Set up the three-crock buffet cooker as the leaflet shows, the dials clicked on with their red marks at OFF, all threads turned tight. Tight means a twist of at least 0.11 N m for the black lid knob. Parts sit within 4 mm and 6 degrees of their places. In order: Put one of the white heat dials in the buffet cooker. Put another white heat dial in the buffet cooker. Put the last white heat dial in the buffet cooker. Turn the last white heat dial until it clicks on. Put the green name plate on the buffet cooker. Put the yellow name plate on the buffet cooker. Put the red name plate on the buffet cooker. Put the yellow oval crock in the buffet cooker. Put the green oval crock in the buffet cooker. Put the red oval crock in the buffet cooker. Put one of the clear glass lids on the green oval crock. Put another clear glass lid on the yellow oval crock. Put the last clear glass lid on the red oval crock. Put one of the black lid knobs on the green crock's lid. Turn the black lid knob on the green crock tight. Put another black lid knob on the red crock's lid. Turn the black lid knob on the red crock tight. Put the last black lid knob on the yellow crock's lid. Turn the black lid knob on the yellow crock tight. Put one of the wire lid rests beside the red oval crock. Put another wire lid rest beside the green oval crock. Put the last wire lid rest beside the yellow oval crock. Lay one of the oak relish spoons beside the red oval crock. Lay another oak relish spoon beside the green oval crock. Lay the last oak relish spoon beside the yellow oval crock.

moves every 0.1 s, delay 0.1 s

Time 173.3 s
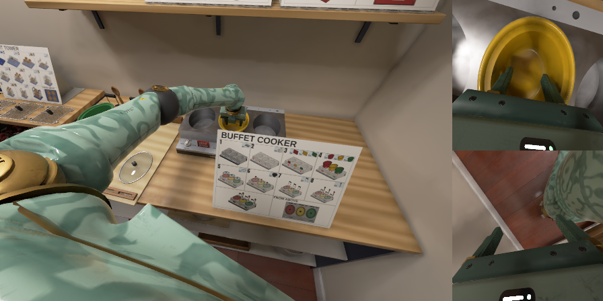C550 R577729199487597478414500551110e596605207 L513635406508593537598499483058e461561337 E530550

L499493499
L499483498
L499471497
L498461496
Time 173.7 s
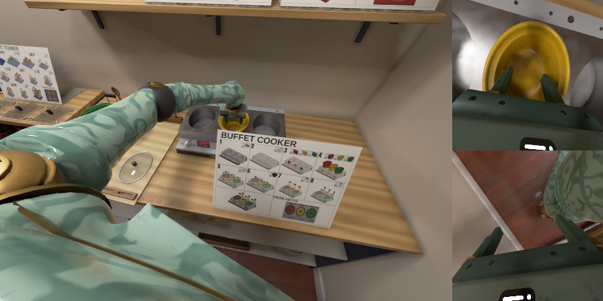C550 R577729199487597478414500551110e596605207 L513628405508593537598499483058e457557338 E530550

L487462497
L468474499
L454488500
L448496500499501500500e456492497
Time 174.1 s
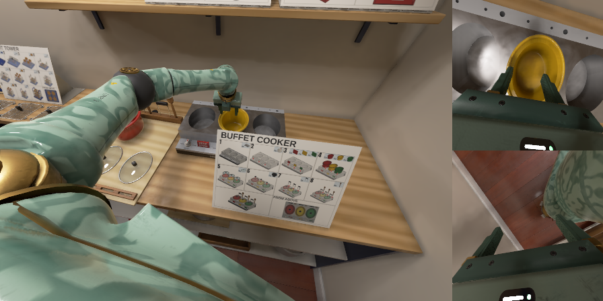C550 R577729199487597478414500551110e596605207 L501616405508592537598499482058e442551339 E530550

L448499500
L449500500
L450500500500501500500
L448500500
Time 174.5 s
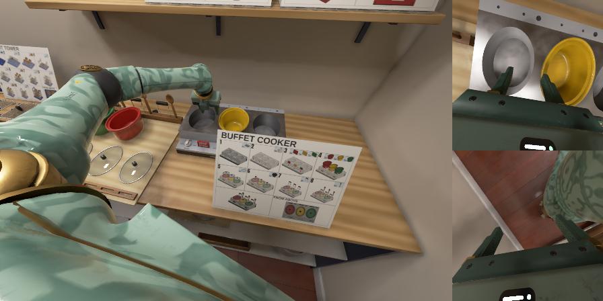C550 R577730199487597478414500551110e595605207 L480616405508592537598499481058e424549336 E530550

L448501500
L449501500499500501500
L449500501499501501500
L449500501
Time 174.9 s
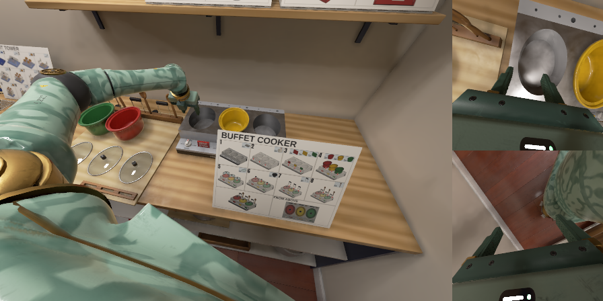C550 R577730199487597478414500551110e595605207 L458616406508593537598499480058e411548329 E530550

L450500500
L451500500
L457500500
L465500500500501501500
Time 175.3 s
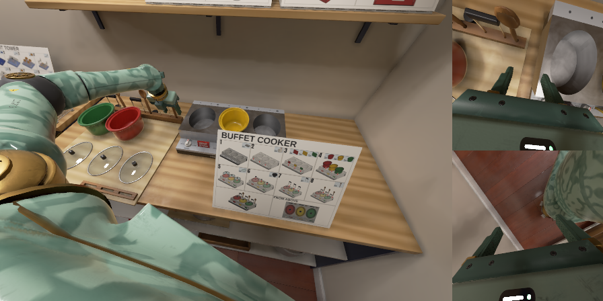C550 R577730200487597478414500551110e596605207 L437617406508593537598499479058e401547323 E530550

L478499500
L491499500500500500500
hold
hold
